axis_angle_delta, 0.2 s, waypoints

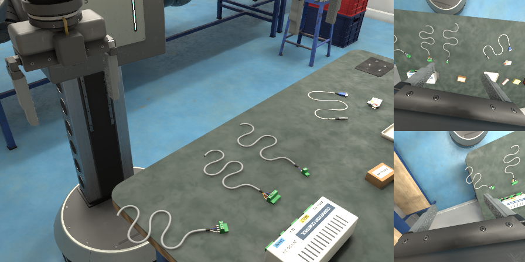R 582 -248 328, 0 0 -100, 0 100 0, 110. L 560 296 330, 0 0 -100, 0 100 0, 110. Camera 1061 -373 611, -66 47 -58, 58 82 1

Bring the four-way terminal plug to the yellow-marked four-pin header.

right position: 0.6 1.2 -0.7; gripper: 9.4
left position: 0.0 0.0 0.0
